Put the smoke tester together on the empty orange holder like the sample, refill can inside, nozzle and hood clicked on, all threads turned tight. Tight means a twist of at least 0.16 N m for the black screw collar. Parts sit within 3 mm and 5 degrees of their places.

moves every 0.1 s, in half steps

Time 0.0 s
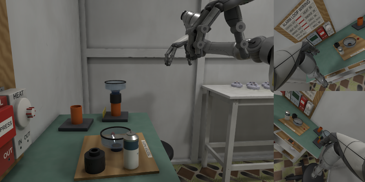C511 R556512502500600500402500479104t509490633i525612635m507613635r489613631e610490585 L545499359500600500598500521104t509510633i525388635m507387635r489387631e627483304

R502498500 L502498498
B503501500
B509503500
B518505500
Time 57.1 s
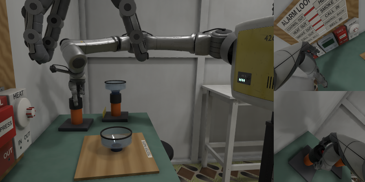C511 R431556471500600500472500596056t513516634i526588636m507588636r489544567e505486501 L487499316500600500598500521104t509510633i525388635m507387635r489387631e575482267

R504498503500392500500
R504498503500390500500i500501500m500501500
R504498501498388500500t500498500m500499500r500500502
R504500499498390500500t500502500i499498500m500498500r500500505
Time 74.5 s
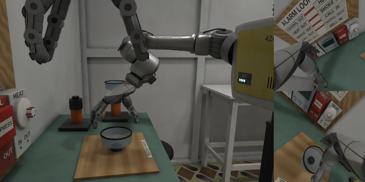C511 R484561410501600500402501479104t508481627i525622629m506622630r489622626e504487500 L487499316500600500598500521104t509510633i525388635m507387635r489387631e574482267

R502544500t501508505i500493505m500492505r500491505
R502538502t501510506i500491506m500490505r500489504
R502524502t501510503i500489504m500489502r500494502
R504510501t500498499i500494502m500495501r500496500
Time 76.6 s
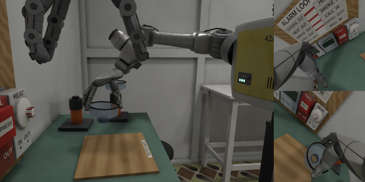C511 R471548426496600499402496478104t509490633i525611635m506611635r489608631e514478518 L487499316500600500598500521104t509510633i525388635m507387635r489387631e574482267

R443452576499500506500t499522504
R441456575499500506500t499521504m500491501
R441458577499500506500t499521504
R440462579499500506500t499521504
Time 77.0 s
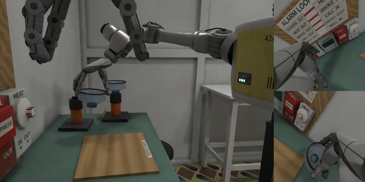C511 R456537444491600498403491478104t509489633i525611635m506611636r488608631e523473528 L487499316500600500598500521104t509510633i525388635m507387635r489387631e574482267

R440464579499500506500t499522504
R438466579499502506500t499522504
R440470579497502506500t499522504e519494517
R443478574499500506500t498521504
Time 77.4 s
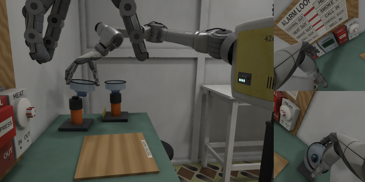C511 R444531459488599497403488479104t509490633i525611635m506611636r488608631e529472535 L487499317500600500598500521104t509510633i525388635m507387635r489387631e574482267

R451490563499500506500t498521504
R471506538t498521504
R491516515t498522504
R502512500t498521504
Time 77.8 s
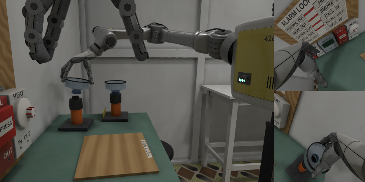C511 R435531471486599497403486479104t509489633i525611635m506611636r488608632e530473536 L487499317500600500598500521104t509510633i525388635m507387635r489387631e574482267

Rt498521504
R504498499t498521504
Rt498521504
R502498500t498521504
Rt498521504
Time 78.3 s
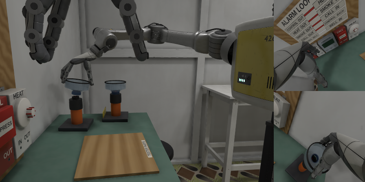C511 R435532471486599497403485479104t509489633i525611635m506611636r488608632e530474536 L487499317500600500598500521104t509510633i525388635m507387635r489387631e574482267

R502498498t498521504
R503498496t498521504r501497500
Rt498521504
Rt497521504
Rt497521504r501496501
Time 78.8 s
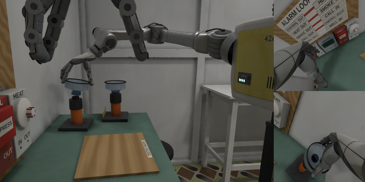C511 R435532470486599497403485479104t509489633i525611635m506611636r489608631e530474536 L487499317500600500598500521104t509510633i525388635m507387635r489387631e574482267

Rt497521504
R502498500t497521504
R502504500498498498500t497521504
R500508502497498495500t497521504
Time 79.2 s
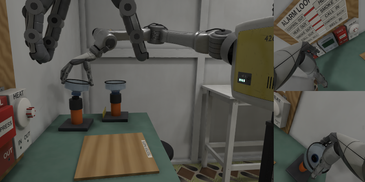C511 R435533470486599496403486478104t509489633i525611635m506611636r489608632e530474536 L487499317500600500598500521104t509510633i525388635m507387635r489387631e574482267

R500508502t497521504
R502506500t497521504
R500504498t497521504
R498502498t497521504
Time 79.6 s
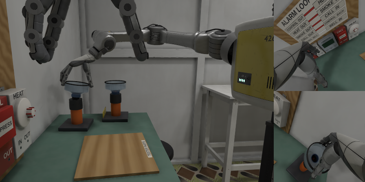C511 R434535471488599495403487478104t509489633i525611635m506611636r489608632e530475536 L487499317500600500598500521104t509510633i525388635m507387635r489387631e574482267

R496500497t497521504
R496498497t497521504
R496498497500500498500t497521504
R494498497t497521504i499492502r500497500
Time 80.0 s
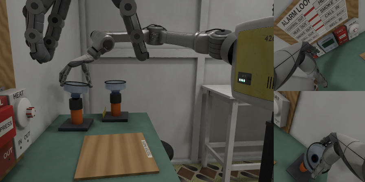C511 R433535470489599495403488478104t509488632i525610635m506610636r489608632e529476535 L487499317500600500598500521104t509510633i525388635m507387635r489387631e574482267

R492500497503500494500t497521504
R492502497504500488500t497522504i499493502m500493501
R492502497503500484500t497522504
R494504499503500484500t497521504r500497501
